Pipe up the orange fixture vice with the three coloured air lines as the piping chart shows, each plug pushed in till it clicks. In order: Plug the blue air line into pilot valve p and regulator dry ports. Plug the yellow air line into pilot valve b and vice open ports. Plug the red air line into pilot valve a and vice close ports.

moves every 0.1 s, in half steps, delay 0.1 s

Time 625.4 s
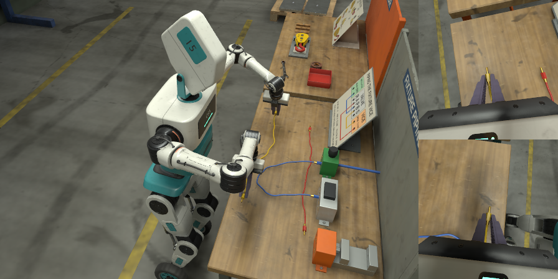C542 R532802494491593465404502528014e516722448 L588802636515593534593498464013e531732672

R528430474501470498500e470428484 L493426424498526499500
R532444469501470498500e469450481 L498436415497526498500e549484470
R532458469501470498500 L503448406496526499500
R533466470501472496500 L507462397496528499500
R532474469500474497500 L508476392496528499500
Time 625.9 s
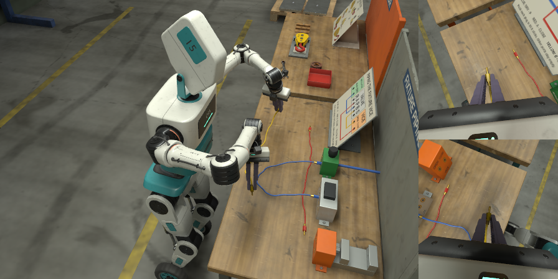C542 R540784487503594465400503500014e508708443 L587782615524593527582495443013e541729665

R533478467500476497500 L511484389494528498500
R534484466500476497500 L512490387494528498500
R535486464501474496500 L512494387495528496500e551486431
R538488461502472497500 L512496387495528496500e547488427
R541490461501472498500 L509494388494528498500
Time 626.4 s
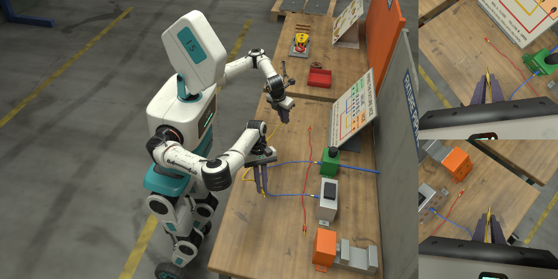C542 R549778478514593467403506475014e501707436 L589778584532593516564492423013e558726647

R541494461500472497500 L509494388494528498500
R541494461501470496500 L512494387495528496500
R540494458502470497500 L510494386495528496500
R542494459501470498500 L509494388494528498500
R541494461500470497500 L511494389494528498500
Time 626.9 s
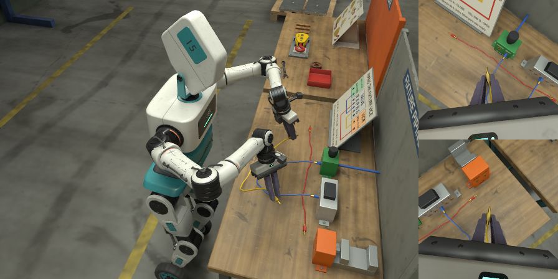C542 R561776467524594474414508450014e493710429 L592776553536593504541488410013e568724625

R541494461501470496500 L511492389494528498500
R538498461501472496500 L510492386495528496500
R537502463501474496500 L510492386495528496500
R536504467500474497500 L511496389495530496500
R535508469501474498500 L511500389492530497500
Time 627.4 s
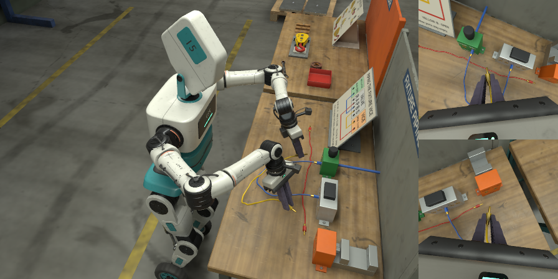C542 R572775456533593483431511428014e488714425 L595774522537593491516484403013e571723603

R533518467501474498500 L511518392492530497500
R533528467501472496500 L512536397495530496500
R535546469501470496500 L510556419495528496500
R533564470501468496500 L510572442494524498500
R526582480501472496500 L510586465494520498500
